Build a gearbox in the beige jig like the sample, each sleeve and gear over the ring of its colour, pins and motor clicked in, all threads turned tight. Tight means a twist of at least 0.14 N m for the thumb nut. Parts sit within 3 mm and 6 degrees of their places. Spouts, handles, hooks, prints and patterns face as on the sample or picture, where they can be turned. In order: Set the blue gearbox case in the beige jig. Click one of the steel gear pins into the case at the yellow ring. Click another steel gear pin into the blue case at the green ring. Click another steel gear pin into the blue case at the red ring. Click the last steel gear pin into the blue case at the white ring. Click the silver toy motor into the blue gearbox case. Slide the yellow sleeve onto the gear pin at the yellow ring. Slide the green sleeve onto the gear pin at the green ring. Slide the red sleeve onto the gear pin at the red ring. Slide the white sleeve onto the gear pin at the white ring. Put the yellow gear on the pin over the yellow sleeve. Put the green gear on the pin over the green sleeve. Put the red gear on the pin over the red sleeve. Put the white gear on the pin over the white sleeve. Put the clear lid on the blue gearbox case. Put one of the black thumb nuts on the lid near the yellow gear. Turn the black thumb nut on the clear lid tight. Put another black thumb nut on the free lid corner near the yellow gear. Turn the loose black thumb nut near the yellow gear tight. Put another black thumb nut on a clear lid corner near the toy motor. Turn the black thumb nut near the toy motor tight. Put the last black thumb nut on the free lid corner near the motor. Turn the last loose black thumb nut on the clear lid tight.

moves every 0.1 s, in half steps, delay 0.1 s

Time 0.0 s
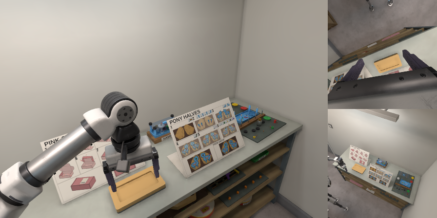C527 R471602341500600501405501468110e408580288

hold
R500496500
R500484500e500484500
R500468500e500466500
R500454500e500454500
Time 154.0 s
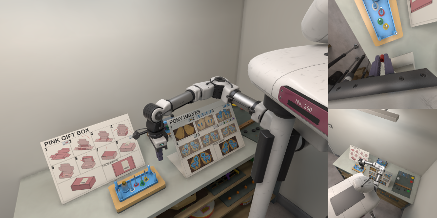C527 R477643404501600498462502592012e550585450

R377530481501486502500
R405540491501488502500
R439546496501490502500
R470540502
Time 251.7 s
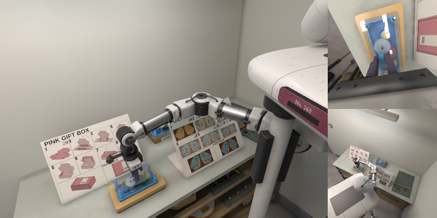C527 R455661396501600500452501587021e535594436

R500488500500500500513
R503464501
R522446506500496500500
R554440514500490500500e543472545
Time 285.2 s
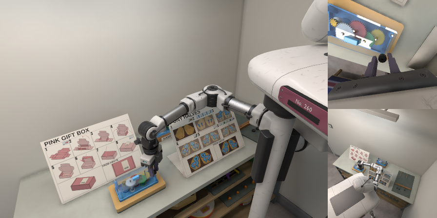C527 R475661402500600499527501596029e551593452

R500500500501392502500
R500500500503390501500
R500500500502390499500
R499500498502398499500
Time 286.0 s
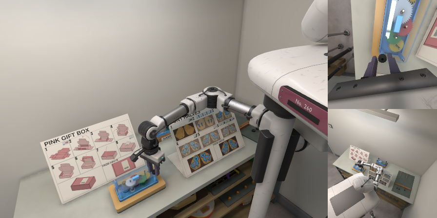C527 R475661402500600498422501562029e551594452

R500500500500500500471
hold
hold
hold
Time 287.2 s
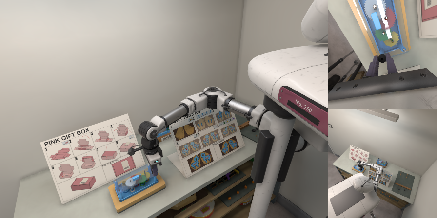C527 R475661402499600499483501599021e551594452

R500502500497616499500
R500502500497616499500
R500502500497616499500
R500502500497616499500
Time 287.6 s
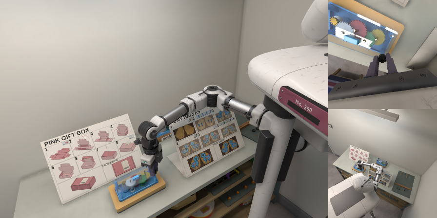C527 R475661402500600499561501579021e551592452

R500502500497616499500
R500502500498616501500
R500502500498612501500
R501502502498586501500
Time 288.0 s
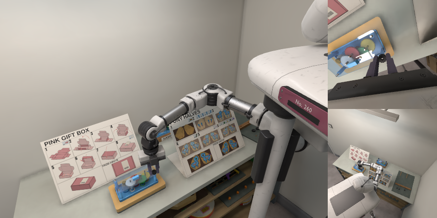C527 R475661402499600499599501510022e551590452

R501502502499554498500
R501500502499530498500
R500500500500516500500
hold
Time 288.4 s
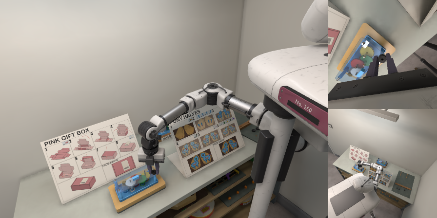C527 R475661402500600498599500483022e551589451

hold
R500500500500502500510
hold
hold
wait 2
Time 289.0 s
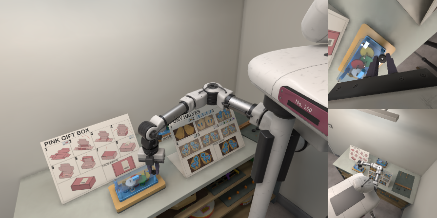C527 R475661402500600499598500482031e551589451

hold
R500496500
R502476499500498500500
R510454502500494500500
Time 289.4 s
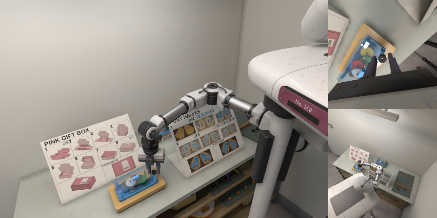C527 R475659402500600498598500482032e551588451

R540444511500480500503
R572446521500468500500
R596458531502462499500
R603470532502460499500e590486547
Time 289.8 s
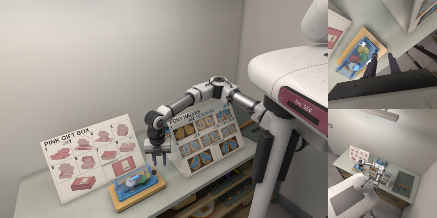C527 R488648406499600499600501502035e563581458

R606480533499460498500
R607484532499460498500
R610488533501460497500
R608488534501460497500
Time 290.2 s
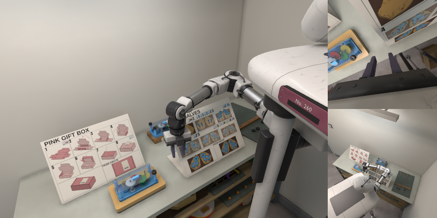C527 R510644413500600499595501530035e584580466

R607490537499460498500e616508522
R607492537499460498500e620516516
R608494539501460497500e621522509
R606496539501460497500e629524501
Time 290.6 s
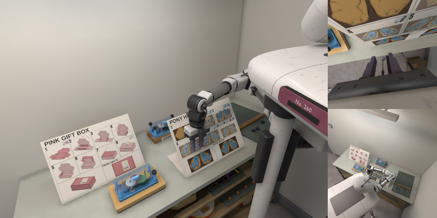C527 R532642421500600499583500556035e609583470

R603498543501460497500
R604500545499460498500
R603502547499460498500
R601504548502460499500
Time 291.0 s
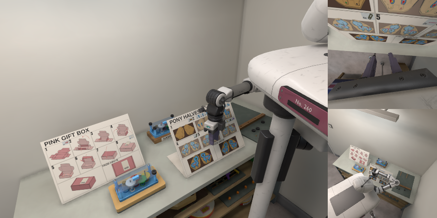C527 R554642430500600499563501577035e637589465

R599506553502460499500
R598508556501460497500e621546433
R595512559499460498500e613544423
R592516563499460498500e605514414
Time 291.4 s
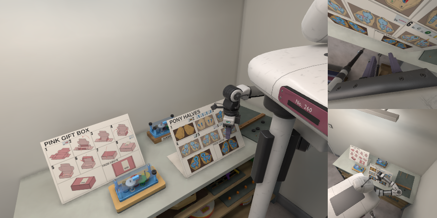C527 R575644441500600499539501592035e664598451

R588518569501460497500e587500415
R586518570501460497500
R583520571502460499500
R582522574502460499500
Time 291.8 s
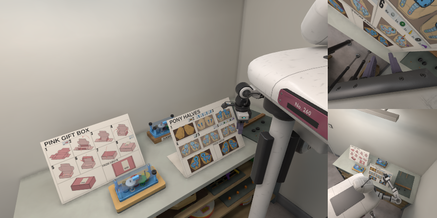C527 R593648456500600500512500599035e680601434

R581524576501460497500
R579526577499460498500
R577528578500460500500
R575530579500460500500
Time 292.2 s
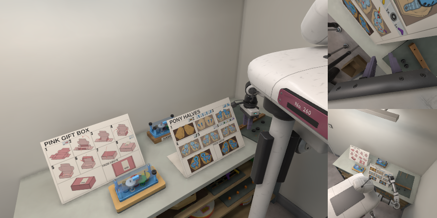C527 R609653472499600500483500599035e686606424

R574532577501458497500
R572538576501458497500
R567546569500460500500
R556552561500464500500
